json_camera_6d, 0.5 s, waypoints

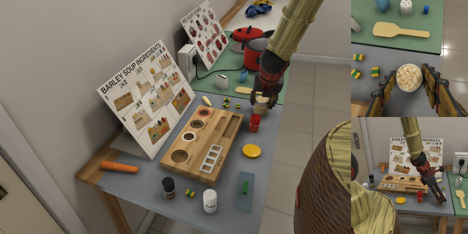R 347 -62 934, 20 38 90, 96 8 -25, 55. Camera 618, -9 -78 -62
{"arm": {"position": [0.347, -0.062, 0.934], "rotation": [0.169, -0.920, 0.353, 0.965, 0.081, -0.250], "gripper": 0.055}}

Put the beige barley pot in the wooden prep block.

{"arm": {"position": [0.340, -0.103, 0.899], "rotation": [0.169, -0.921, 0.352, 0.965, 0.081, -0.249], "gripper": 0.046}}
